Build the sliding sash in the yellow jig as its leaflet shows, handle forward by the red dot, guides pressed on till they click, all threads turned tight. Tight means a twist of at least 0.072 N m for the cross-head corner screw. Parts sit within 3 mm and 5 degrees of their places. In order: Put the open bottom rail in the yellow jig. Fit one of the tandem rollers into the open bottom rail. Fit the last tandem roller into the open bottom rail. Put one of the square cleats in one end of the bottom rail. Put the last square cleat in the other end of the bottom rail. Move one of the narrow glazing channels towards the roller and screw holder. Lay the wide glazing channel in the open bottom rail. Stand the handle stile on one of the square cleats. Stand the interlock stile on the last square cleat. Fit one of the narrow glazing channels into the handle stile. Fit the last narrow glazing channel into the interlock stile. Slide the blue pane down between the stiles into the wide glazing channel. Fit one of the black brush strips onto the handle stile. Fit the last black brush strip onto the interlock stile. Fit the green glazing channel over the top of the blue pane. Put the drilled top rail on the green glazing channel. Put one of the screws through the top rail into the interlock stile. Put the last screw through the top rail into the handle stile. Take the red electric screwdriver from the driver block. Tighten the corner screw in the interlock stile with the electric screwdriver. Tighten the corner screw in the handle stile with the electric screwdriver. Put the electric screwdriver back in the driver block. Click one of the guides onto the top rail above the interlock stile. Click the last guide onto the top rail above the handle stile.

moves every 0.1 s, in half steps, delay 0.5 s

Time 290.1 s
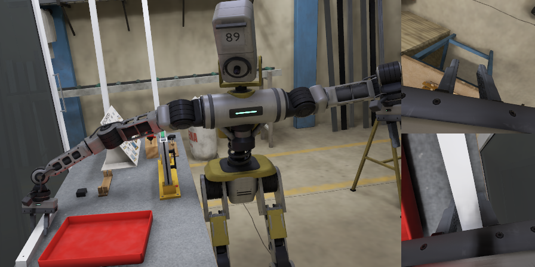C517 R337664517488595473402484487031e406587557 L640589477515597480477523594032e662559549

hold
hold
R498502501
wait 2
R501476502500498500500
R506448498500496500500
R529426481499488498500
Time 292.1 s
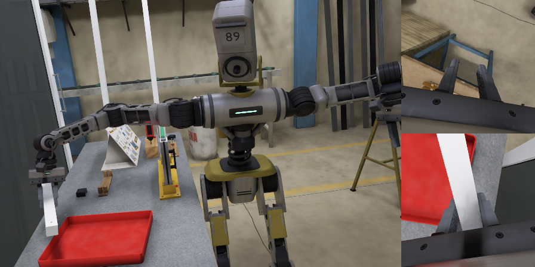C517 R362625502499595470414484452032e409570574 L640589477515597480477523594032e662558549

R578426462500470497500e488498466
R587440464499468498500e488504466
R595452468500468500500
R605470473500468500500
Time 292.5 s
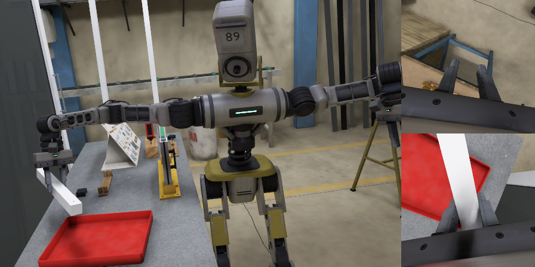C517 R377607494505595471426484434032e408567571 L640589477515597480476523594032e662559549

R610484477499470498500
R611494481499470498500
R611498481502470499500e492502465
R613500480502470499500e490502454
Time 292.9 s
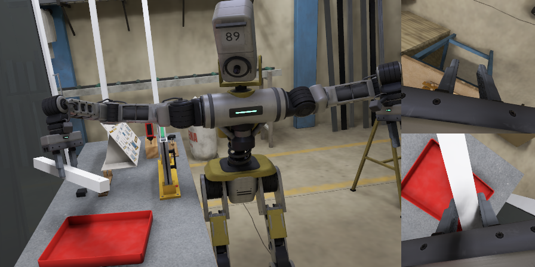C517 R394593486512595473444484419032e406567564 L640589477515597480477523594032e662559549

R613500480499472498500e492500447
R611498481499472498500
R611498481500470497500
R611500481502470499500
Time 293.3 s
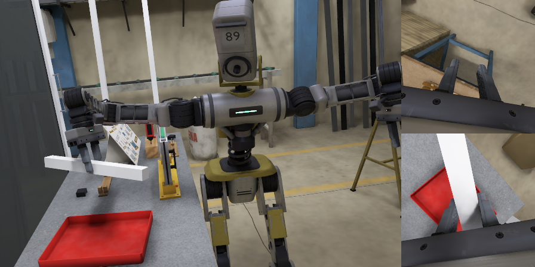C517 R418590481518595476464484408032e404566559 L640589478515597480477523594032e662559549

R613500483500472500500
R613498483499476498500
R608498481499478498500
R597500482500486500500e527490407
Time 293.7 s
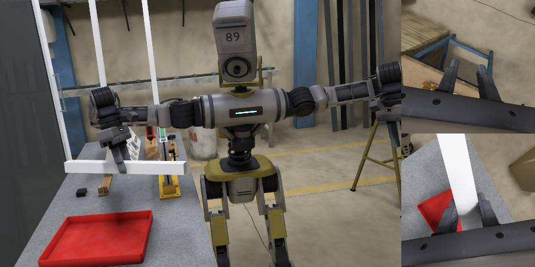C517 R443590477523596481484484402032e403566545 L640589478515597480477523594032e662559549

R588500484500492500500
R581498488
R579498492
R591498500
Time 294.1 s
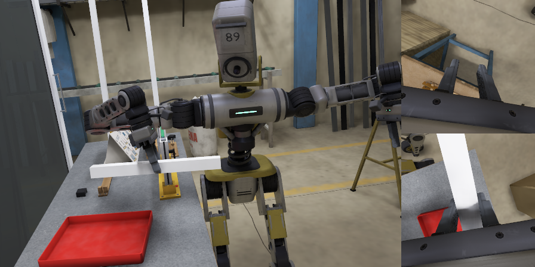C517 R467590473526596486504485401032e405565523 L640589477515597480477523594032e662559549

R604498507
R611498518
R610498526e575478425
R608500530e585470433
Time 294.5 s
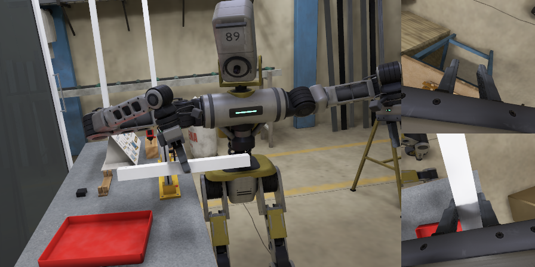C517 R486590469526596488509485402032e413563506 L640589477515597480477523594032e662559549

R607498529
R604498529
R598498528
R579498520
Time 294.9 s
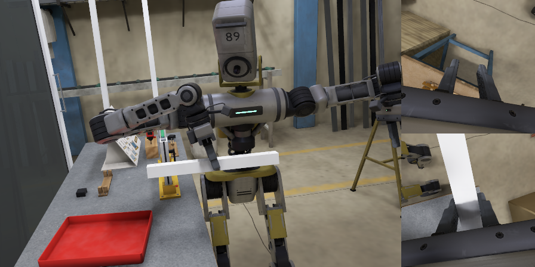C517 R509590472526596488509485402032e429559487 L640589477515597480476523594032e662559549

R555498514
R528498508
hold
hold
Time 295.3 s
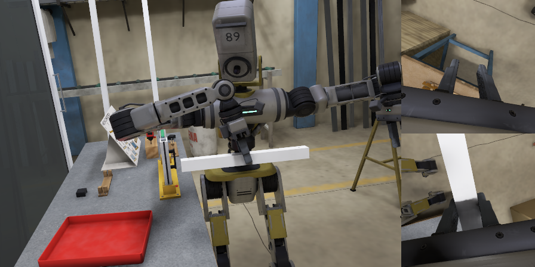C517 R532590478526596488509485402032e450554475 L640589477515597480476523594032e662559549

hold
hold
hold
B497500500
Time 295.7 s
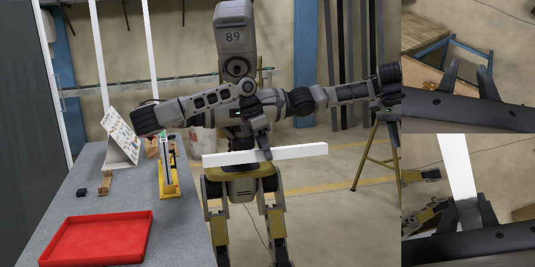C517 R542590481527596488509485402032e458552473 L640589477515597480477523594032e662559549

B489500500
B477500501
B465500501
R500498503499500498500 B455500502
R500498503 B447500502
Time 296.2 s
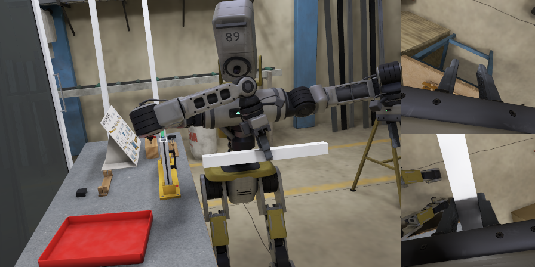C517 R542590481527596488509485402032e458552473 L640589478515597480477523595032e662559550

B441500502
B437500502
B435500502
B435500502
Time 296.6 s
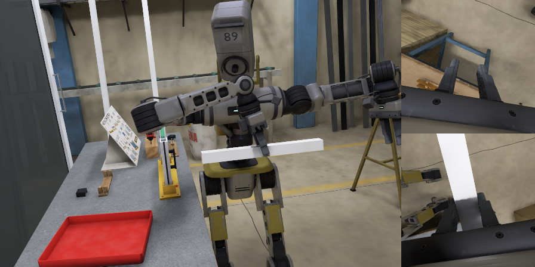C517 R541590495527595488510485402032e457552487 L639589492515597481476523594032e661559564

B438500502
B443499502
B450499502
B458500502
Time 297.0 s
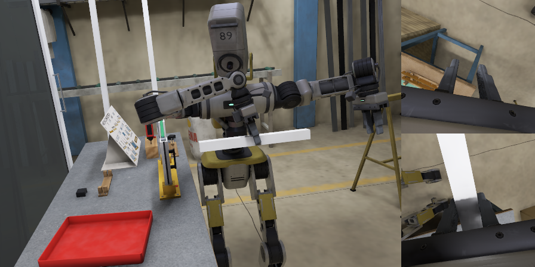C517 R539590522528595488510484402032e455552513 L637589520515597481476523594032e659559592

B469500501
B480500501
B491500500
B499500497
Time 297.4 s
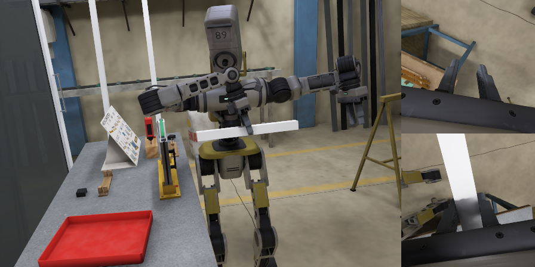C517 R537590548528595488511484402032e453552538 L635589546516597480475523594032e656559618

B501500491
B500500484
B500500477
B500500470
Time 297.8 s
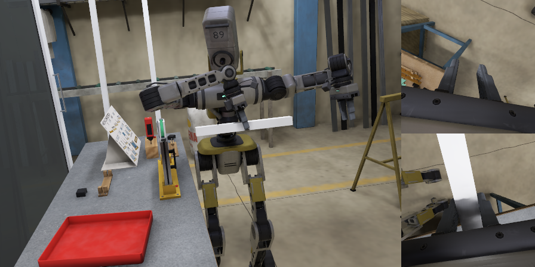C517 R536590557528595488511484402032e452552548 L634589556516597480475523594032e655559628

R499500498 L499500498 B499500464
L499500498 B499500458
B500500452
L499500498 B500500446
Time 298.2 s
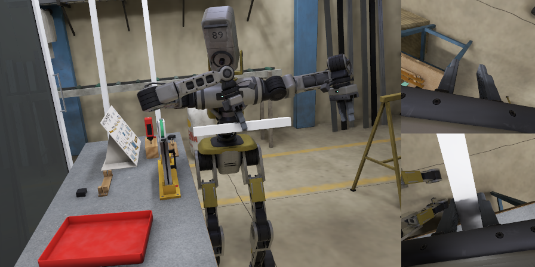C517 R533590556527595487507484401032e448552551 L630589550515597480479523595032e655559622

B500500441
B500500436
B500500431
B500500427
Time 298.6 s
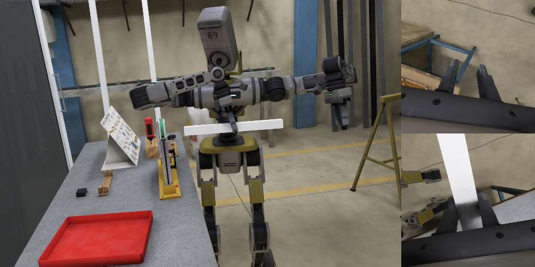C517 R522590556525595483494484401032e438552561 L619589538512597478491523597032e652559605

B500500424
R498498501 B500500422
B500500420
B500500418
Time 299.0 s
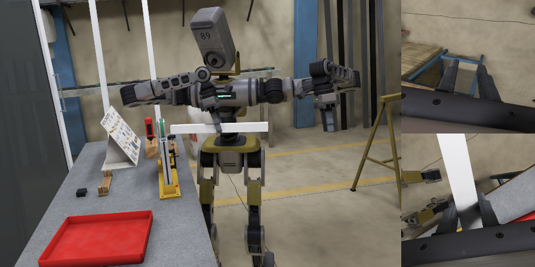C517 R507590558522595479476484404032e425552579 L598589521508597477510523597032e643558581

L499500498 B500500416
B500500415
B500500416
R500500500 B500500417
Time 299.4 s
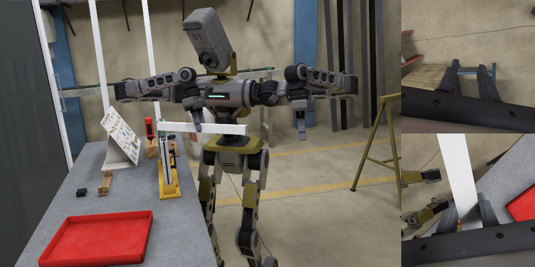C517 R489590564516595475454484413032e415552604 L569589507502597475532523592032e627558555

B500500418
B500500419
B500500422
L501500502 B500500425
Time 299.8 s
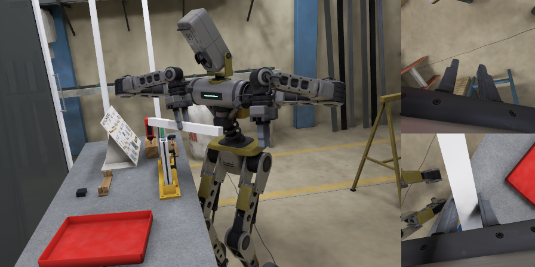C517 R472590576509595471433484427032e410552633 L534589500496597476555523581032e603558532

B500500428
B500500432
B500500436
B500500441
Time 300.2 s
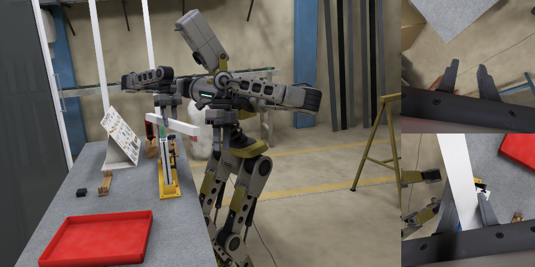C517 R459590590502595470417484446032e413553661 L501589502490597477573523565032e575558516

B500500447
B500500453
L502500499 B500500458
B500500464
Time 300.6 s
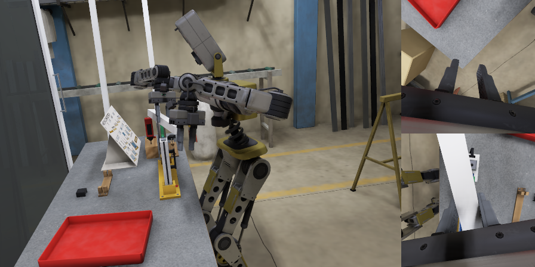C517 R451590605495595470408484464032e420553684 L474589510485597480585523548032e549558508

B500500471
R502498499 B500500478
L502500499 B500500484
R500498497 L503500497 B500500491
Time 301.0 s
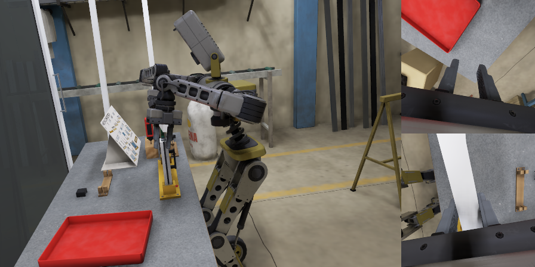C517 R447590616491595471404484478032e428553699 L456589519483597482591523535032e530558505

hold
hold
hold
hold
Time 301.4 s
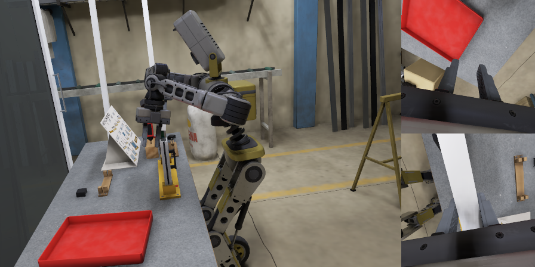C517 R446590622489595472402484485032e433552705 L447589524481597484593523529032e521559505

R502512512500502500500
R504526520500504500500
R503534516
R502532506
R500520500
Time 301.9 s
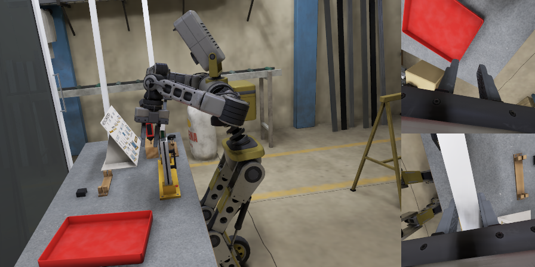C517 R446590622489595472402484486032e433552705 L447589524481597484593523528032e520559505

hold
hold
hold
hold
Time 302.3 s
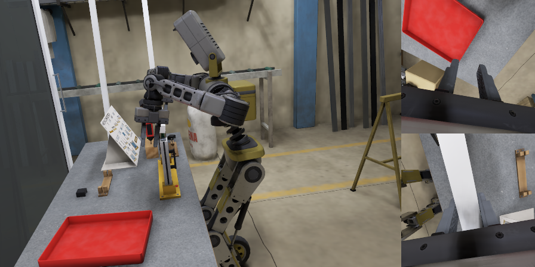C517 R446595625488595472402484487032e434556709 L447589524481597484593523528032e520559505

hold
R500498500
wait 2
R502498499501500494500
R503500497501500489500
R503502497503500485500
R503502497503500485500
R503500497501500486500
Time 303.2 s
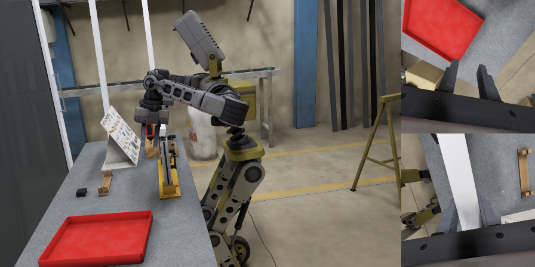C517 R446597625488595472402484487032e433557708 L447589524481597484593523528032e520559505

R503500497501500489500
hold
hold
R501498502
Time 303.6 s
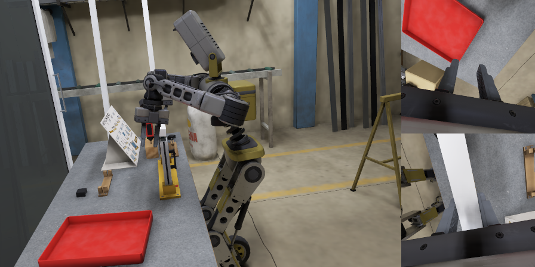C517 R446597624497596474401493487032e433558708 L447589524481597484593523528032e520559505

hold
R500500500
R499506498
R499514498502500499500
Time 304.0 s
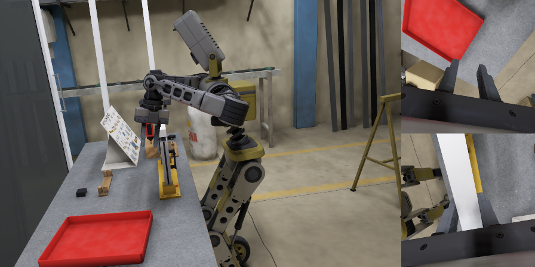C517 R447598624503597474401500487032e433559707 L447589524481597484593523528032e520559505

R500518500
R500518500
R500518500
R500518500
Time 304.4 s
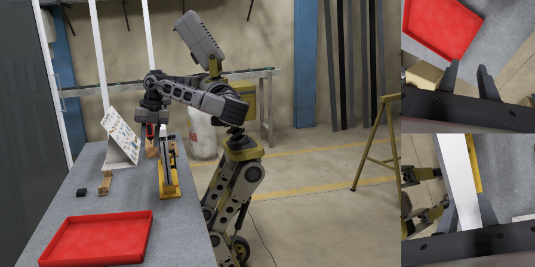C517 R447598624503597474401500487032e433559707 L447589524481597484593523528032e520559505

hold
R500504500
hold
hold
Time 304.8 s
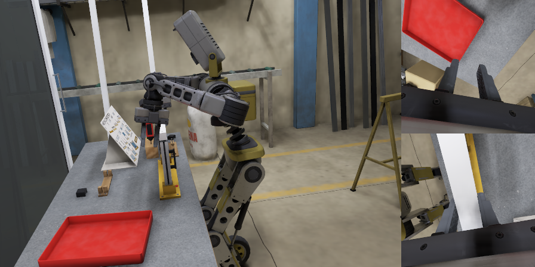C517 R447601624503597475401500487032e433562707 L447589524481597484593523528032e520559505

R500506500500500500518
hold
hold
hold
hold
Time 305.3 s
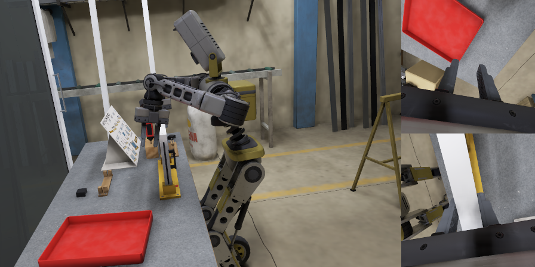C517 R447603624503597475401500487032e433562708 L447589524481597484593523528032e520559505

hold
hold
R500474500
R500448503
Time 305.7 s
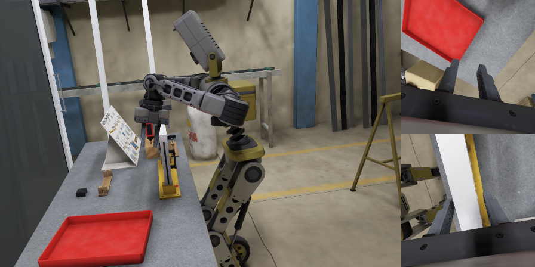C517 R447604624503597475401500487050e433563708 L447589524481597484593523528032e520559505

R500436516500504500500
R498442538503512500500
R496464571504520499500
R495488598504528499500
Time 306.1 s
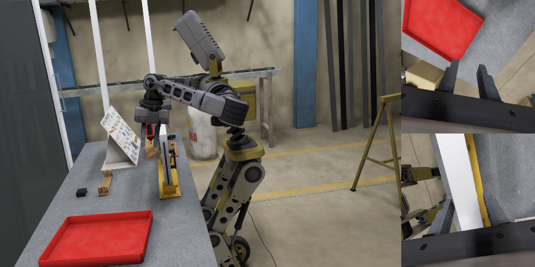C517 R447602624503597475401500487050e433562708 L447589524481597484593523528032e520559505

R495500610504532499500
R493502612506532501500e560500604
R495502610507530499500e567506600
R496500612506530498475e576512593
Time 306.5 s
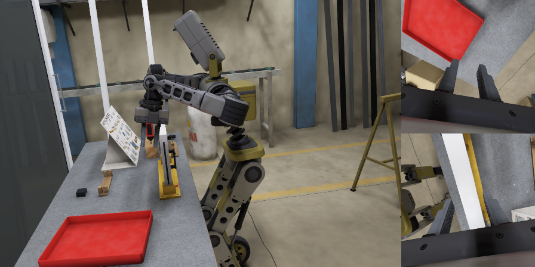C517 R447590632501597476400500496050e435556714 L447589524481597484593523528032e520559505

R496500612506532498500
R496502612506532498500
R496502612507532496500
R495502613507532496500
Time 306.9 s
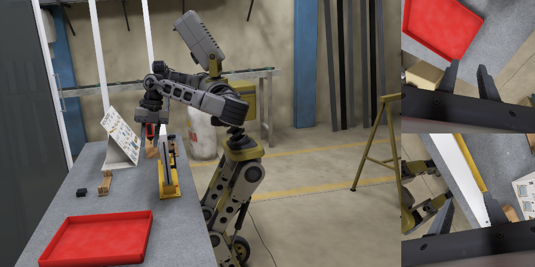C517 R445590656496598479402500519050e448557737 L447589524481597484593523528032e520559505

R493502612505532496500
R495504610506532498500
R495514610506532498500
R495526608506534495500
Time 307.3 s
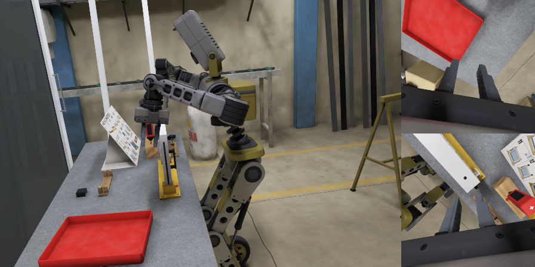C517 R445590680493599484409501542025e468561754 L447589524481597484593523528032e520559505

R498548598506536495500
R497566585505536496500e572510508
R497582572505534496500e562508503
R497592559505532496500e545504502
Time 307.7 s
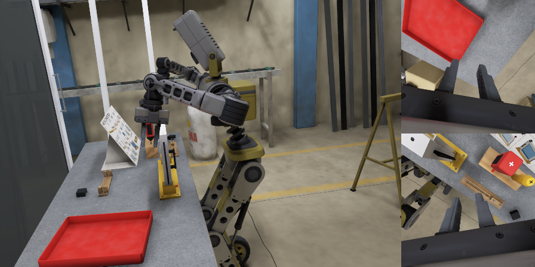C517 R444592704492599489422501563025e489565763 L447589524481597484593523528032e520559505

R499596552505532496500
R499596552503532497500
R499596552502532496500
R499596552503532495500
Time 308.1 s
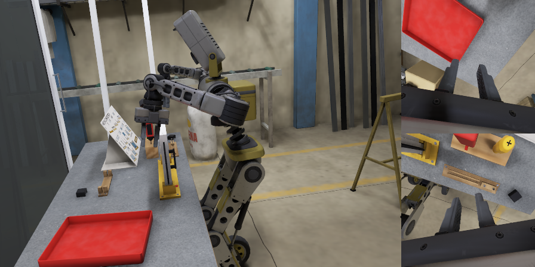C517 R443605723494600494441501581025e506567764 L447589524481597484593523528032e520559505

R499592550505530496500
R498586545503528497500
R499570537502522499500
R499548527502516499500e488508502
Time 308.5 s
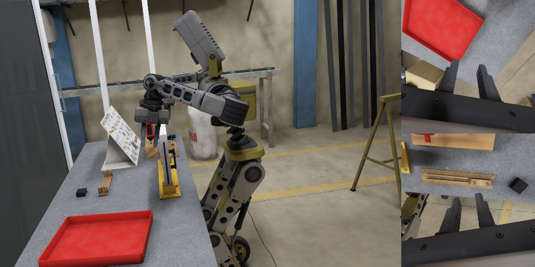C517 R443626735497600497463501593025e511566764 L447589524481597484593523528032e520559505

R499524514
R498506504500502500500
hold
hold
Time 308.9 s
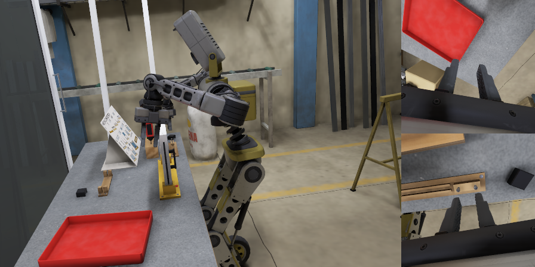C517 R443645745500600500482500598025e508565764 L447589524481597484593523528032e520559505

R503514500
R505528503
R505534503
R503534500
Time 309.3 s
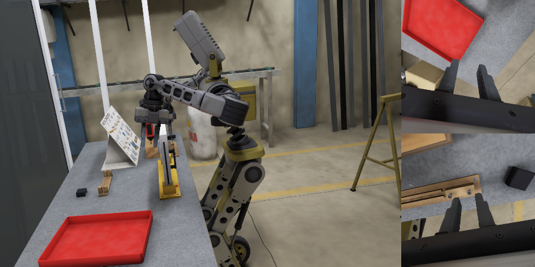C517 R443648747500600500486500599025e508566764 L447589524481597484593523528032e520559505

R500532500
R500526500
R500514500
hold
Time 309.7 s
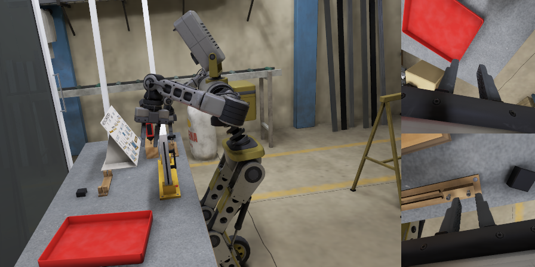C517 R444653747500600500486500599025e506566764 L447589524481597484593523528032e520559505

hold
R500500500500500500475
hold
hold
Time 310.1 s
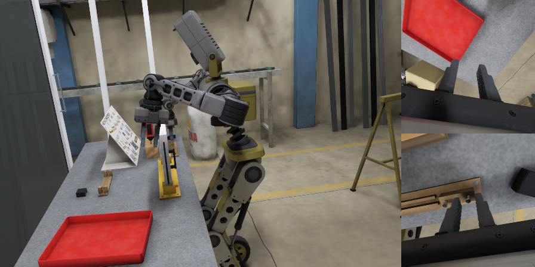C517 R444658747500600500486500599025e504567764 L447589524481597484593523528032e520559505

hold
hold
hold
R499476498
R497448497
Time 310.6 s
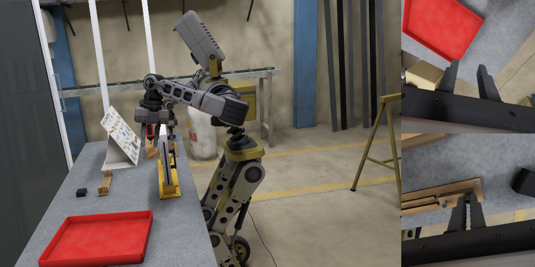C517 R444658747500600500486500599008e504567764 L447589524481597484593523528032e520559505

R490426488
R479414478
R471408472
R469406469
R468404467
R466404465
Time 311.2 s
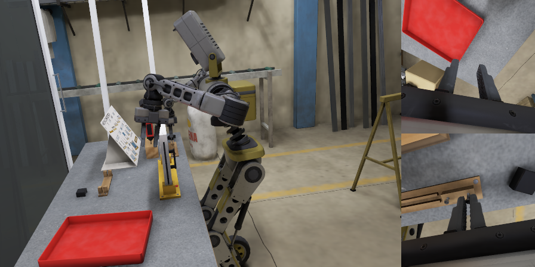C517 R443651747500600500486500599008e507565764 L447589524481597484593523528032e520559505

R466404465500502500500
R465404467
R465406467
R466406465
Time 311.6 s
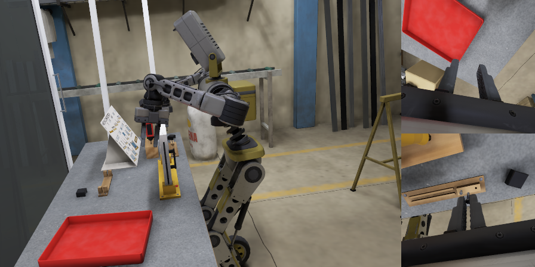C517 R437630740500600500486500599008e504566764 L447589524481597484593523528032e520559505

R468408461e428490482
R471412452e426480476
R472426435e425474471
R477442418e426472467
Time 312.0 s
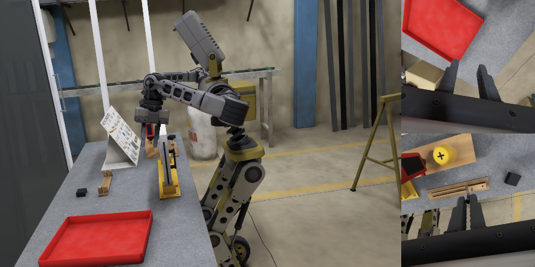C517 R430609733499600500487500599008e493566763 L447589524481597484593523528032e520559505

R485464406e431474463
R491482398e437474461
R498494393e444470460
R503500394e453458458
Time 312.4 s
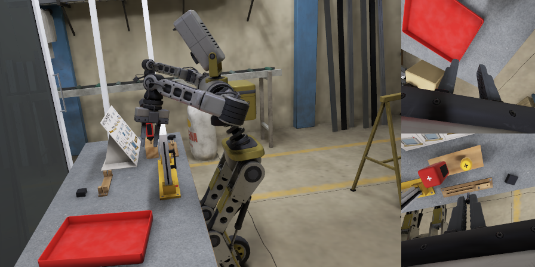C517 R423590724500600500487500599008e477563759 L447589524481597484593523528032e520559505

R517502398
R534500402
R554500411
R569500423
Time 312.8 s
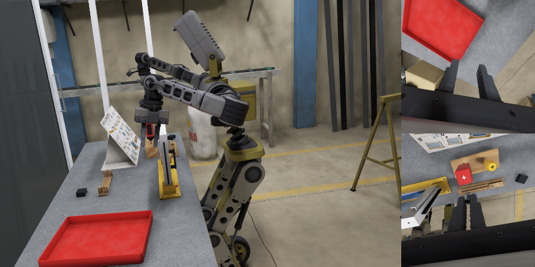C517 R420583703500600501487499599008e463557750 L447589524481597484593523528032e520559505

R575502433
R568506444499502498500
R543520467e491490486
R518530488
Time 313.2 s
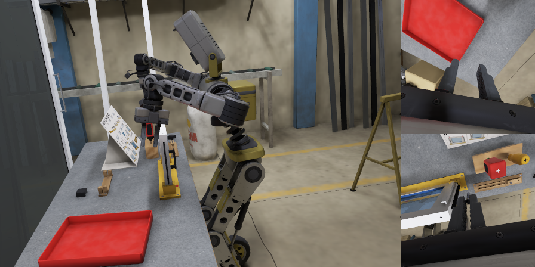C517 R425583681500600501487499599008e454550741 L447589524481597484593523528032e520559505

R504524499
hold
hold
hold
